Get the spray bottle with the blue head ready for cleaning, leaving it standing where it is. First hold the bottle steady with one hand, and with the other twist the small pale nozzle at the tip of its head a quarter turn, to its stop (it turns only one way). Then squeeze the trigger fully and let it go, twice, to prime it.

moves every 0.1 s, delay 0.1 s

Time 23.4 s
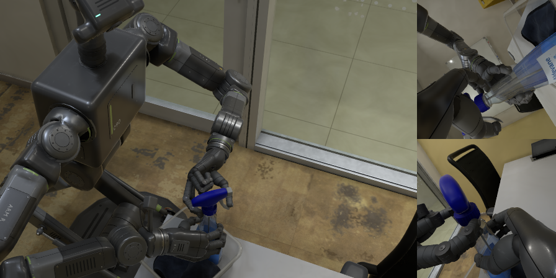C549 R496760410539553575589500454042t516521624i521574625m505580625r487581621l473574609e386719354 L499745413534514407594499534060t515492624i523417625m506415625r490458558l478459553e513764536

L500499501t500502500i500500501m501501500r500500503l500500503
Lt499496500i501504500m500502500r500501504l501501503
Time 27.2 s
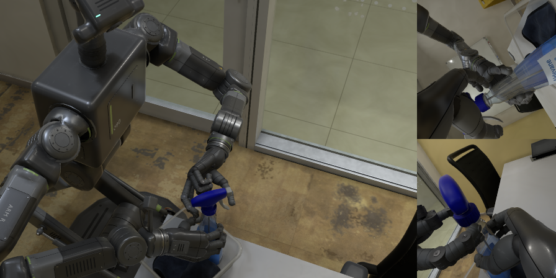C549 R496760410539553575589500454043t516520624i521575626m505581625r488582621l473574609e386719354 L499745414534514407594500534077t515499624i524407625m506406625r490460565l478461558e513765537

R499498500t500498500i500502500m500502500r500503500l500503500 L496494526499499504500
R498496498t500498500i500503500m500503500r500503500l500504500 L498493527498499505500
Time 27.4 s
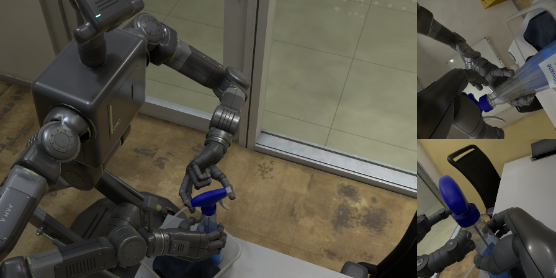C549 R496760410539553575589500454046t516518624i521576626m505582625r488583621l473575609e386719354 L498744418534514407594501534084t515503624i524404625m506404625r490460566l478461560e513765541

R496494493t500490500i500509500m500508500r500508500l500510500 L501493526497499507500
R493491488t500486500i500514500m500513500r500512500l500512499 L503493523497499508500
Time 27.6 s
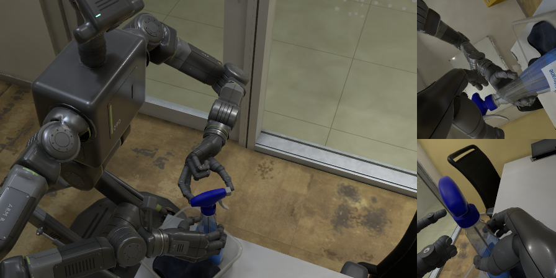C549 R496760410539553575589500454049t515517624i521578626m505584625r488585621l473578609e386718354 L497743424534514407594505535084t515503624i524404625m506403625r490460566l478461560e512765546

R492488485t500482500i500516500m500516500r500513500l500514497 L504494518497499507500
R491486483m500510500 L504495513498499506500
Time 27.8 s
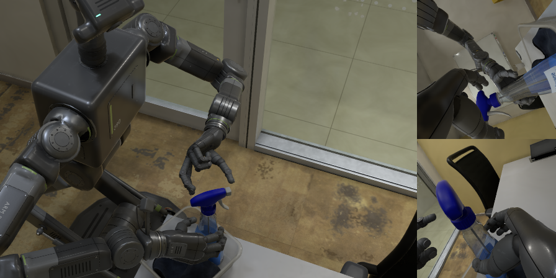C549 R494758407538553575589500454064t515509625i521586626m505591625r488592621l472586609e383716355 L498741429534514407593511536084t515503624i524404625m506403625r490460566l478461560e511766552

R490486481500501500500m500503500 L504496510498499505500
R490485480m500498500r499500500e482489508 L504497509498500505500
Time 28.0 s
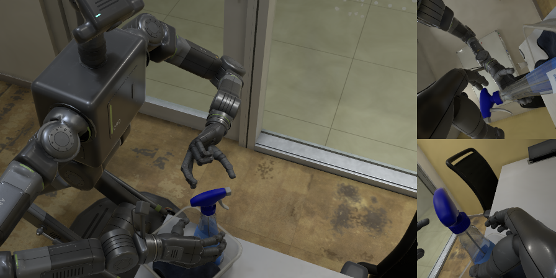C549 R492756404538553576589500455084t515499625i521595626m504600625r488599621l472594607e380713356 L499740431534514407592516536084t515503624i524404625m506403625r490460566l478461560e510766555

R489483479m500496500r500498500l500501500e479494509 L504497508498500504500
R490484481 L503497507499499503500
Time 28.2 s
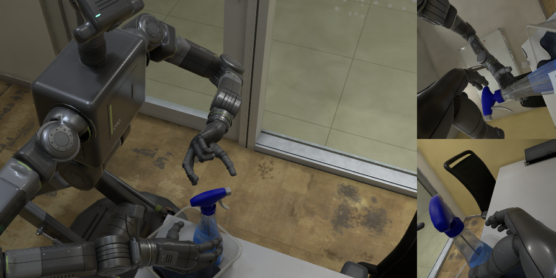C549 R490753399539553575589500454086t515497625i521596626m504600625r488599621l472595607e376710357 L499740433534514407591520536084t515503624i524404625m506403625r490460566l478461560e509766557

R491487486l500501500 L502498505499499503500
R494493491l500502499
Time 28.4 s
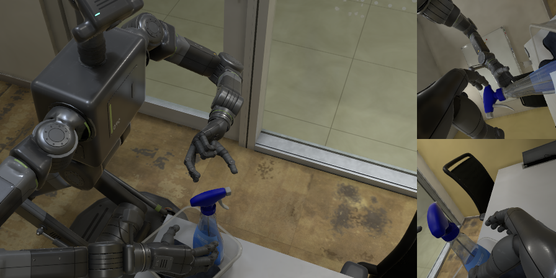C549 R488749395539553575589500454085t515497625i521596626m505597625r488598621l472596607e372709359 L500739434534514407591522536084t515503624i524404625m506403625r490460566l478461560e508765558

R497495495 L502499502
R500497498
